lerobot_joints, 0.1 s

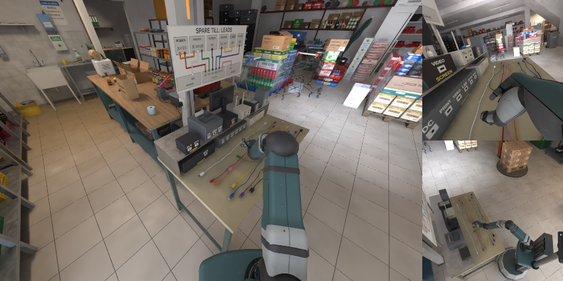R joints 12 49 95 -27 64, 779 -110 109, 68 41 -60, 54 -84 4, 18, tips 15 24 124, 15 70 126, 6 43 74. Torso joints 657. Base. Head -3 39. Camera 25 168 770, 77 -4 -63, -5 -100 0
{"j1.pos": 11.6, "j2.pos": 49.3, "j3.pos": 94.8, "j4.pos": -26.7, "j5.pos": 63.9, "grip.pos": 18, "thumb_x.pos": 15.3, "thumb_y.pos": 24.1, "thumb_z.pos": 124.5, "index_x.pos": 15.4, "index_y.pos": 70.1, "index_z.pos": 125.6, "middle_x.pos": 6.2, "middle_y.pos": 43.4, "middle_z.pos": 74.0, "t1.pos": 656.9, "forward.pos": 0.0, "left.pos": 0.0, "turn_left.pos": 0.0, "pan.pos": -3.0, "tilt.pos": 39.4}

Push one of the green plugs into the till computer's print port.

{"j1.pos": 11.2, "j2.pos": 49.3, "j3.pos": 95.7, "j4.pos": -24.9, "j5.pos": 61.0, "grip.pos": 18, "thumb_x.pos": 15.0, "thumb_y.pos": 24.4, "thumb_z.pos": 124.5, "index_x.pos": 15.4, "index_y.pos": 70.4, "index_z.pos": 125.9, "middle_x.pos": 6.2, "middle_y.pos": 43.7, "middle_z.pos": 74.1, "t1.pos": 656.9, "forward.pos": 0.0, "left.pos": 0.0, "turn_left.pos": 0.0, "pan.pos": -3.1, "tilt.pos": 39.4}
